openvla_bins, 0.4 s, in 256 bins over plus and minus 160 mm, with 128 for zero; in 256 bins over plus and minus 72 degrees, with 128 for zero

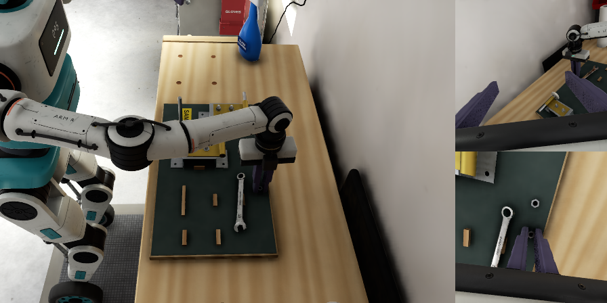R 85 91 1030, -5 66 75, 99 -6 12, 12. L -80 -427 1011, 78 63 -4, -58 69 -44, 128. Base. Camera 1747, 5 -65 -76

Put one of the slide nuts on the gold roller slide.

114 99 112 130 99 95 18 128 128 128 128 128 128 255 128 128 128
